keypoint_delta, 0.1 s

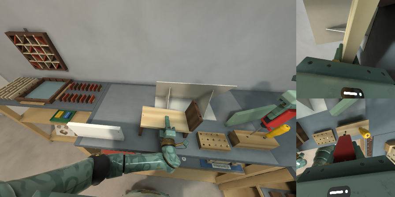R 529 360 248, -1 100 0, 100 1 -9, 42. L 103 517 337, 5 -1 100, -16 99 1, 18. Base. Head 5 46. Camera 626, 0 72 70, 100 0 0

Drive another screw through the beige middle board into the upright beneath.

R500495500511501499490501501 L500500500502480499497516499 B500500500
